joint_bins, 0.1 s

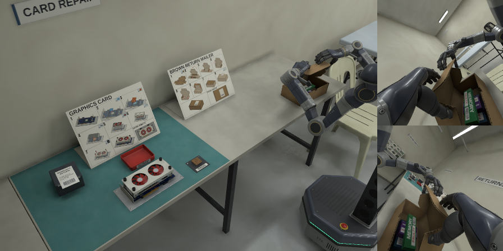R joints 53 33 -39 95 95 -83 -66, 489 -149 986, 32 58 -74, 18 74 65, 85, tips 14 -3 124, 21 97 125, 4 97 125, -12 97 122, -28 97 106. L joints 23 33 -25 90 86 -80 -65, 504 25 985, 22 -63 -74, -6 75 -65, 86, tips 15 4 125, 21 -98 125, 4 -96 125, -13 -97 122, -28 -97 106. Torso joints 548. Base. Camera -362 1643 1988, 59 -50 -63, -65 -76 0

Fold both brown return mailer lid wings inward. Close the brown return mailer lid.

128 127 126 124 130 122 123 219 128 128 128 128 128 128 128 128 128 128 128 128 128 128 128 132 128 122 125 132 123 123 217 128 128 128 128 130 129 128 129 128 128 133 128 128 131 129 128 128 128 128
